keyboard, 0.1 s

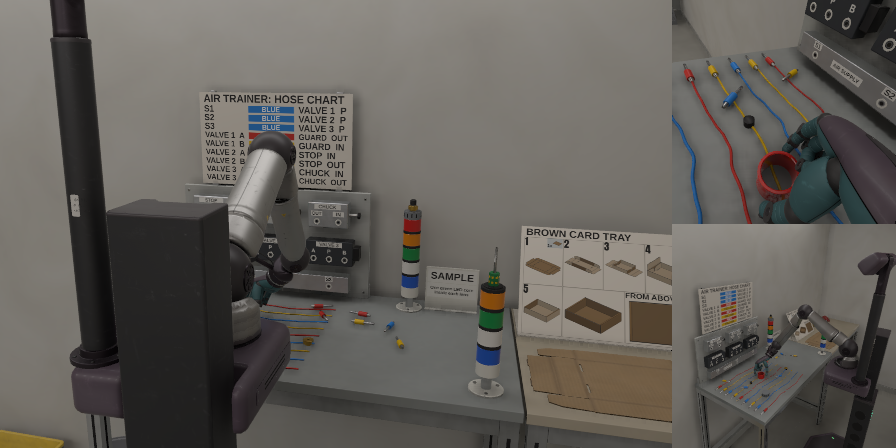R -242 613 1478, -39 90 -18, -42 0 91, 41, tips 15 7 125, 15 82 126, 7 44 74, -10 41 66, -22 40 59. Base. Camera 641, 0 24 97, 100 -1 0

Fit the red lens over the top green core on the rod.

> x4 index 0 -4 0
